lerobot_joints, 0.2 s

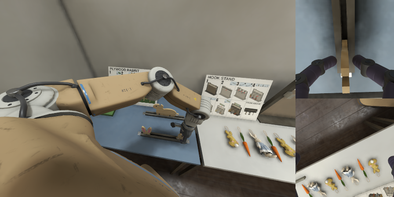R joints -30 146 28 97 -64 43 47, 391 -391 369, 0 0 -100, 0 100 0, 126, tips 0 -74 146, 0 74 147. L joints 83 -11 -122 57 -60 10 13, 407 55 49, 0 1 -100, 86 51 0, 22, tips 0 20 146, 0 -19 147. Torso joints 546. Base. Head 40 46. Camera 81 50 657, 53 45 -72, 64 -76 0
{"right_j1.pos": -29.9, "right_j2.pos": 146.3, "right_j3.pos": 27.6, "right_j4.pos": 97.1, "right_j5.pos": -64.3, "right_j6.pos": 42.9, "right_j7.pos": 46.6, "right_grip.pos": 100, "right_thumb_x.pos": 0.0, "right_thumb_y.pos": -74.4, "right_thumb_z.pos": 146.1, "right_index_x.pos": 0.0, "right_index_y.pos": 73.7, "right_index_z.pos": 146.7, "left_j1.pos": 83.3, "left_j2.pos": -10.9, "left_j3.pos": -121.8, "left_j4.pos": 57.2, "left_j5.pos": -60.4, "left_j6.pos": 9.5, "left_j7.pos": 13.0, "left_grip.pos": 18, "left_thumb_x.pos": 0.0, "left_thumb_y.pos": 19.6, "left_thumb_z.pos": 146.0, "left_index_x.pos": 0.0, "left_index_y.pos": -19.4, "left_index_z.pos": 146.8, "t1.pos": 546.4, "forward.pos": 0.0, "left.pos": 0.0, "turn_left.pos": 0.0, "pan.pos": 40.1, "tilt.pos": 45.9}

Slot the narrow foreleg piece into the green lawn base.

{"right_j1.pos": -29.9, "right_j2.pos": 146.3, "right_j3.pos": 27.6, "right_j4.pos": 97.1, "right_j5.pos": -64.3, "right_j6.pos": 42.9, "right_j7.pos": 46.6, "right_grip.pos": 100, "right_thumb_x.pos": 0.0, "right_thumb_y.pos": -74.4, "right_thumb_z.pos": 146.1, "right_index_x.pos": 0.0, "right_index_y.pos": 73.6, "right_index_z.pos": 146.8, "left_j1.pos": 82.7, "left_j2.pos": -11.0, "left_j3.pos": -122.1, "left_j4.pos": 56.6, "left_j5.pos": -60.0, "left_j6.pos": 9.3, "left_j7.pos": 12.7, "left_grip.pos": 11, "left_thumb_x.pos": 0.0, "left_thumb_y.pos": 14.7, "left_thumb_z.pos": 146.0, "left_index_x.pos": 0.0, "left_index_y.pos": -14.1, "left_index_z.pos": 146.8, "t1.pos": 546.4, "forward.pos": 0.2, "left.pos": -0.1, "turn_left.pos": 0.0, "pan.pos": 40.0, "tilt.pos": 45.9}
